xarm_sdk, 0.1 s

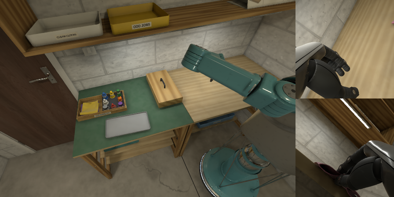R 275 -242 812, 90 -1 -44, 44 -1 90, 0, tips 16 40 125, 24 51 126, 4 50 125. L 484 109 978, 0 -1 -100, -82 58 -1, 37, tips 15 -21 124, 21 -73 125, 4 -73 126. Base. Camera -118 705 1609, 65 -13 -75, -26 -96 -6
right.set_servo_cartesian([275.1, -241.8, 811.6, 115.8, -0.2, 89.3])
right.set_gripper_position(0)
right.move_thumb(15.9, 40.0, 125.2)
right.move_index(23.6, 51.4, 125.9)
right.move_middle(4.2, 50.2, 125.4)
left.set_servo_cartesian([484.5, 109.4, 977.6, -179.7, -0.1, -125.2])
left.set_gripper_position(332)
left.move_thumb(14.9, -20.7, 124.3)
left.move_index(21.2, -73.0, 125.5)
left.move_middle(3.8, -73.4, 125.5)
base.move(0.0, 0.0, 0.0)

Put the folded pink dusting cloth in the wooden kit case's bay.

right.set_servo_cartesian([276.9, -241.8, 818.2, 117.3, -0.2, 89.3])
right.move_thumb(18.4, 66.5, 112.8)
right.move_index(19.0, 34.2, 117.9)
right.move_middle(5.0, 41.7, 120.6)
left.set_servo_cartesian([484.6, 109.1, 977.4, -179.7, -0.1, -125.2])
left.set_gripper_position(337)
left.move_thumb(15.0, -19.8, 124.4)
left.move_index(21.1, -73.7, 125.5)
left.move_middle(3.9, -73.4, 125.5)
base.move(0.0, 0.2, 0.0)
